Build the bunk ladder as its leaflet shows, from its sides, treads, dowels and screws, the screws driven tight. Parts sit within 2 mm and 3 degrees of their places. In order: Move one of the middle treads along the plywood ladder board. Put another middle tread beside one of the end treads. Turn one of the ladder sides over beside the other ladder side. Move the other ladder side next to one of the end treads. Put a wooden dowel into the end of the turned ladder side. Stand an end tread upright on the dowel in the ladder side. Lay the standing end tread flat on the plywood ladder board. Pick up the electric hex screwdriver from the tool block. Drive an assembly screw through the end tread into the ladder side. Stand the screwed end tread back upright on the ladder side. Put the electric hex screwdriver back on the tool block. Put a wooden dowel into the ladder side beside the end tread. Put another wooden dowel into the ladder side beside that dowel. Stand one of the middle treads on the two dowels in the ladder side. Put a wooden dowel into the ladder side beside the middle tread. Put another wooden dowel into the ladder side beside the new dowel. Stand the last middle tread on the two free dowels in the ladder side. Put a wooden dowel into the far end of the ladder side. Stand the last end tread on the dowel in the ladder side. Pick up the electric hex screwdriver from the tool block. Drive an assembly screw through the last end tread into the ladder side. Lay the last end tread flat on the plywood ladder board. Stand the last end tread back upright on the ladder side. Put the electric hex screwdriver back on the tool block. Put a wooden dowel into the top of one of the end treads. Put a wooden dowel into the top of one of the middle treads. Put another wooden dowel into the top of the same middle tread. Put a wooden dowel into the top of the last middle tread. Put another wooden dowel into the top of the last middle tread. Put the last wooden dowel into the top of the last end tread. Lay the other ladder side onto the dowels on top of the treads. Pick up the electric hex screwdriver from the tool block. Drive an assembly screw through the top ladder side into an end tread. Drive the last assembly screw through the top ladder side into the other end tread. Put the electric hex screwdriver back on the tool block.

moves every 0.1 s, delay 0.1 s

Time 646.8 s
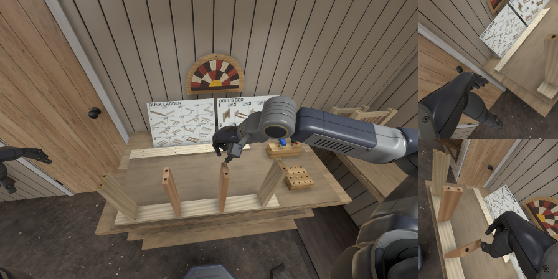C546 R512602329500600500427500569009t515530625i515564625m506543574r490540566l479539559e608558295 L358609315500600500477500403094t515508624i521398626m504399625r488398621l472400605e382599236 E496545

R500509499
R501511497e500503500
R502513497
R502516497
R502519498
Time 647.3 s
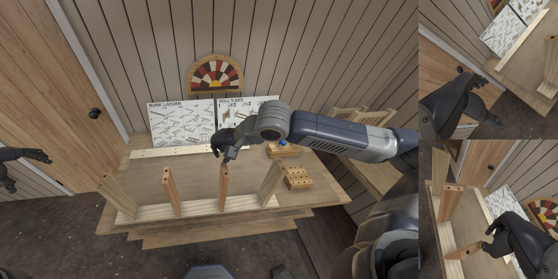C546 R511606330500600500427500569007t513532624i515564625m506543574r490540566l479539559e608560296 L358609316500600500477500403094t515508624i521398626m504399625r488398621l472400605e382600237 E496545

R502521498
R502522498t504497501
R502520498t505495502
Rt506494503
Rt507493504
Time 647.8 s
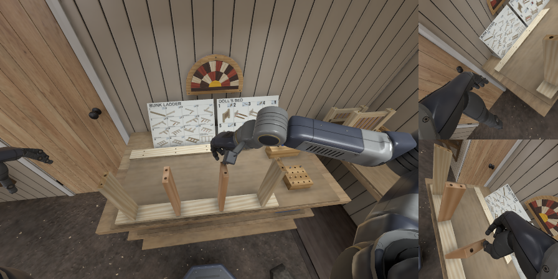C545 R511608330501600501427500569004t512534622i515564625m506543574r490540566l479539559e608561297 L358609316500600500477500403094t515508624i521398626m504399625r488398621l472400605e382600238 E496545

Rt508492504
Rt508491504
R502518500t509490504
R502517500
R502514499t510489503
R502509499t510489503
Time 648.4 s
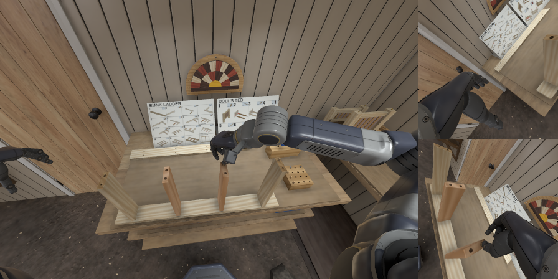C545 R512608330501600501427500569005t513534624i515564625m506543574r490540566l479539559e608561297 L358609316500600500477500403094t515508624i521398626m504399625r488398621l472400605e382599237 E496545

R503500499t510488503
R505491500499499501500e504495495
R513491506498499500500t504493501
R522495514496499500500t495504499
R531505521495498499500t493507498
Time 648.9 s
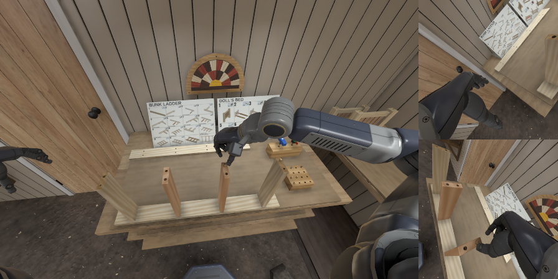C546 R517605332502600496426504568016t522523626i515564625m506543574r490540566l479539559e611560293 L358609315500600500477500403094t515508624i521398626m504399625r488398621l472400605e382599236 E496545

R538514527494498499500t494507498
R540518529494498499500t497504499e508516490
R540519528496498500500e507514490
R540520525498498500500
R541521522499499500500
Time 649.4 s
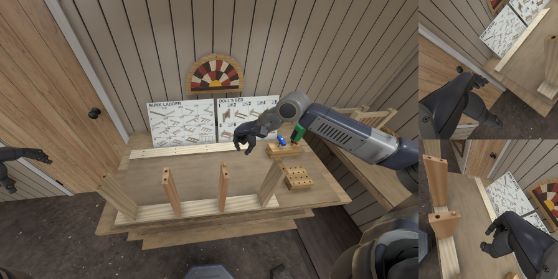C546 R537614347503599487424510564009t516530625i515564625m506543574r490540566l479539559e615569287 L358609315500600500477500403094t515508624i521398626m504399625r488398621l472400605e382599235 E496545

R542522519
R542523517500500500500e505515489
R542525515501500500500e504515489
R543526513502501501500e504516488
R543528509502502501500e504517486
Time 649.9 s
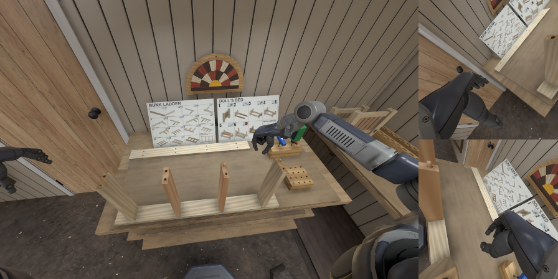C546 R562629357501599488424509565009t516530625i515564625m506543574r490540566l479539559e618578280 L358609315500600500477500403094t515508624i521398626m504399625r488398621l472400605e382599236 E496545

R544529506503502501500e503518486
R543530503503502500500
R543530502503503500500
R542531500503503500500
R541532498503503500500e499517487
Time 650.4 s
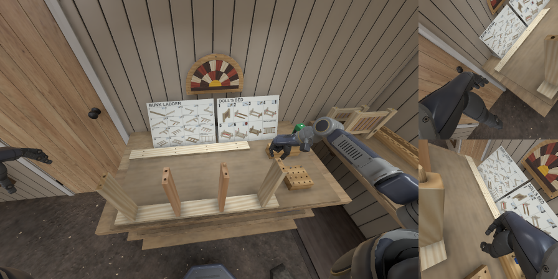C546 R583644359500600492427505568009t515530625i515564625m506543574r490540566l479539559e618589272 L358609315500600500477500403094t515508624i521398626m504399625r488398621l472400605e382599236 E496545

R540532497503503500500e498515489
R540531496503503500500e497515491
R540532495503503500500e495515494
R540532495503503499500e494514497
R538532495503503499500e493513501
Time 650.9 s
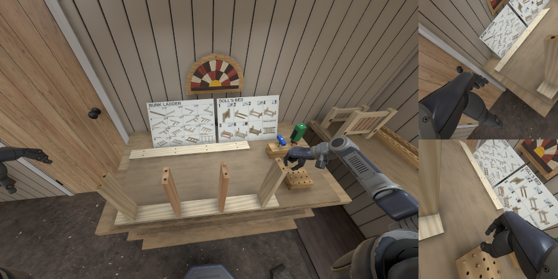C546 R605662358499600497431501572009t515530625i515564625m506543574r490540566l479539559e616597267 L358609315500600500477500403094t515508624i521398626m504399625r488398621l472400605e382599236 E496545

R533529495502503499500
R525521496
R515513497501501499500
R507505499
R502501499
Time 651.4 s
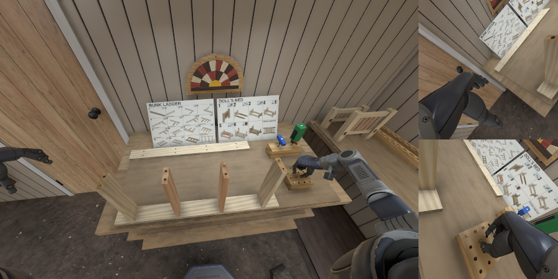C546 R616672356500600500433500575009t515530625i515564625m506543574r490540566l479539559e614601269 L358609315500600500477500403094t515508624i521398626m504399625r488398621l472400605e382599236 E496545

hold
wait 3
R499499499
hold
hold
hold
